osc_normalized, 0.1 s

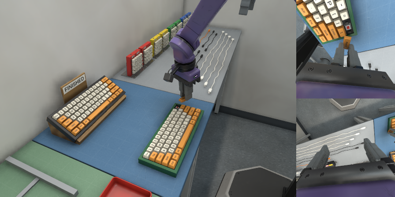R 353 -58 1146, 0 0 -100, 0 100 0, 94. L 441 237 882, -6 -17 -98, 93 -37 1, 14. Camera 196 877 1320, 45 -69 -56, -84 -54 0

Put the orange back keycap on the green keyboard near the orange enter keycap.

[0.000, 0.000, 0.000, 0.000, 0.000, 0.000, -1.00, 0.022, 0.048, -0.008, 0.006, 0.009, 0.193, 0.76]
